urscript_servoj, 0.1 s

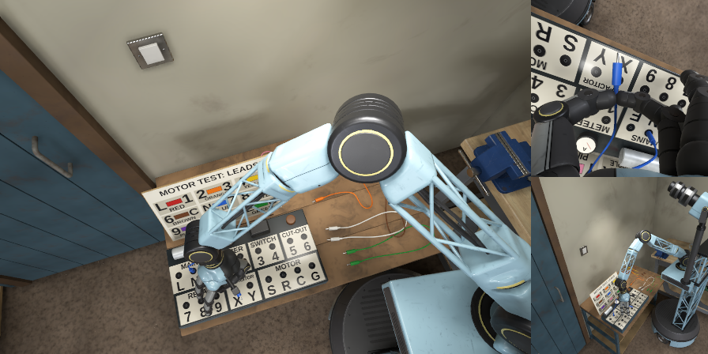R joints -42 56 38 96 -26 48 -29, 255 638 136, -25 -7 -97, -45 89 5, 0, tips 0 -16 158, 30 95 176, 0 4 161, -30 94 176. Torso joints 521. Camera 108 483 1172, 42 0 -91, -14 -99 -6
servoj([-0.7358, 0.9830, 0.6590, 1.6676, -0.4493, 0.8307, -0.5131])
rq_move(255)
set_thumb([0.000, -0.016, 0.158])
set_index([0.030, 0.095, 0.176])
set_middle([0.000, 0.004, 0.161])
set_ring([-0.030, 0.094, 0.176])
set_torso([0.521])

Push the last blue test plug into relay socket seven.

servoj([-0.8342, 0.9074, 0.6030, 1.6502, -0.5036, 0.8594, -0.3250])
set_thumb([0.000, -0.010, 0.155])
set_middle([0.000, -0.005, 0.155])
set_ring([-0.030, 0.094, 0.177])
set_torso([0.522])
